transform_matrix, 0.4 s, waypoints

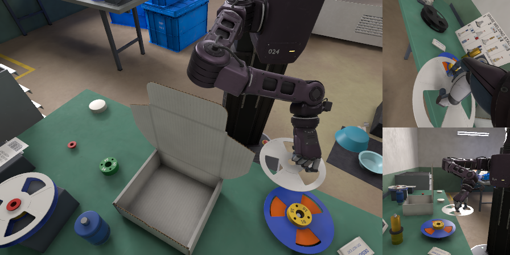R 474 -6 95, -2 -2 -100, 99 12 -2, 21, tips 14 16 91, 14 62 92, 5 37 56, -8 35 49, -18 34 45. Base. Camera 801 -317 617, -67 0 -74, 1 100 -1
matrix: -0.117 0.993 -0.019 0.474 0.993 0.116 -0.023 -0.006 -0.021 -0.022 -1.000 0.095; gripper: 0.021; thumb: 0.014 0.016 0.091; index: 0.014 0.062 0.092; middle: 0.005 0.037 0.056; ring: -0.008 0.035 0.049; little: -0.018 0.034 0.045
base: 0.000 0.000 0.000

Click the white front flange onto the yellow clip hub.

matrix: 0.232 0.972 -0.027 0.566 0.972 -0.233 -0.040 -0.004 -0.045 -0.017 -0.999 0.081; gripper: 0.006; thumb: 0.014 0.021 0.090; index: 0.015 0.057 0.090; middle: 0.005 0.037 0.055; ring: -0.008 0.035 0.050
